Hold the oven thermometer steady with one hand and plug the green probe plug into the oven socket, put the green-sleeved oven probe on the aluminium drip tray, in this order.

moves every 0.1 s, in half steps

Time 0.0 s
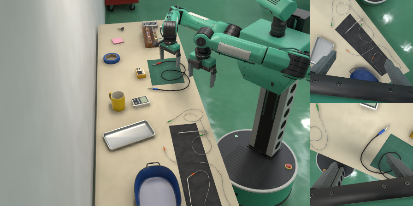C539 R513770665500600501429500571110e527739754 L545731565500600500571500430110e631692535

R504498500 L504498500
R500500498500494500500 L504502502502496500500
R492506495500484500500 L504510506508490501500
R482514493500468500500 L501522510514482501500
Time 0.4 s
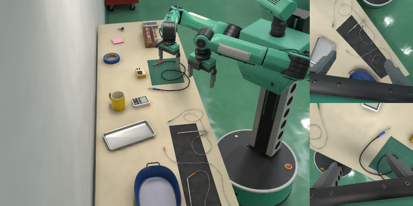C539 R512772665501600501424500564110e527738753 L545733566499600503575503433110e631693535

R475522488500454502500 L501532516520472501500
R469528486500444502500 L501538520526466500500
R467530488500440502497 L500540522528462500500
R465530487500438502500 L498542522528462502500
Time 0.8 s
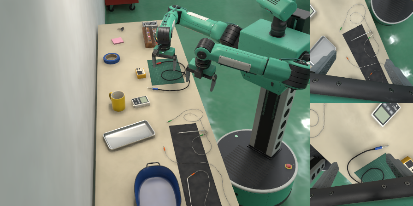C539 R504778662500600501404500528107e525737752 L544742571496598521589513456110e633700529

R465528485498438500500 L498540522528462502500
R467528486498440500500 L498540522528462500500
R467530486500440502500 L498540522528462500500e516536471
R467530486500438502500 L496540522528464502500e518534471
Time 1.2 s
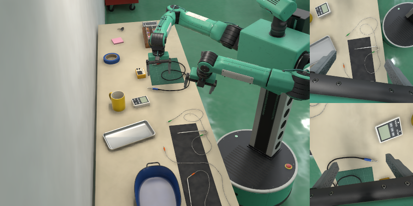C539 R497785658501600500402501482107e523735748 L542751575486591538597520486110e636707522

R465528487500438502497 L497538518528464502500e520536471
R465528487500440502500 L497540518528462502500
R467528486500440502500 L497538518528462502500
R467528486498438502500 L497538520528464502500
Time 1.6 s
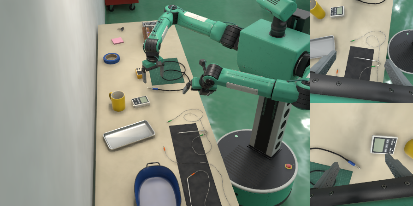C539 R489792655500600500420500441104e520733744 L541760579472582550596522518110e641715516

R467530486498438502500 L497538520528464500500
R465530487500440502500 L495540518530462500500
R465528485500440502497 L495538516528462502500
R467528486500438502500 L495538514528462502500
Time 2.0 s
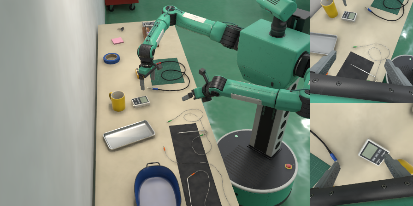C539 R481799652501600500454500411101e517732739 L539769583456570557587515548110e646722512

R467528486500438502500 L497538516528462502500
R467534488500440502500 L497538516528464502500e508506495
R469542488500440502500 L495536514526464502500e500492502
R473554490500438502500e482512469 L495530512522470500500e496484506
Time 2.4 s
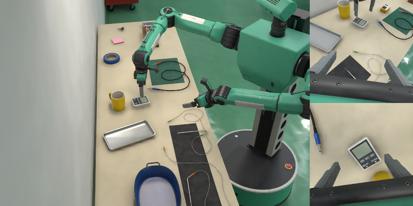C539 R473808649500600500498500400101e513732733 L537777586440558555570504571110e648723510

R479564490500440500500e482522469 L499522510516478499500e491484507
R484558493500452500500 L500510504508488501500e494490506
R488542495500466502500
R494522498500480502500 L504500498
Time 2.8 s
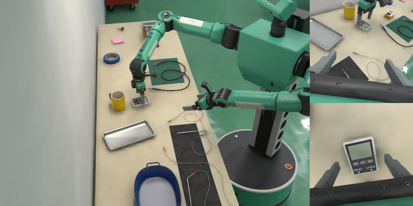C539 R470819648501600500530500405101e510736727 L536780587436555554565500576110e647719512

R500506500
R504498500500498502500 L504498500
hold
hold
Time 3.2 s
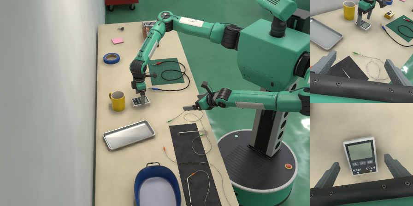C539 R470820648500600500532500405101e510736727 L537780587436555554565500576110e647719512

hold
hold
R504494500 L506496500
hold
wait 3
